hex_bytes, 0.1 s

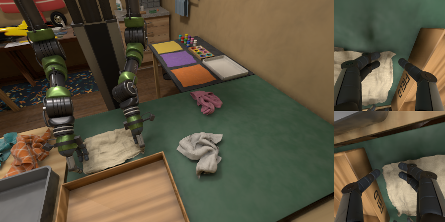R -360 556 281, 7 98 -19, -23 20 95, 40, tips 0 -29 145, 12 28 147, -12 28 147. L -136 556 367, 5 98 -20, 41 -20 -89, 40, tips 0 29 146, 12 -28 146, -12 -28 146. Base. Camera 600, -3 70 72, 100 4 0

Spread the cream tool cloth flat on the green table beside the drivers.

82085D7DF7A47C4868AF280080080080080080080080080083B7BB7F48397AE7EDAE6800800800800800800800800800800800800
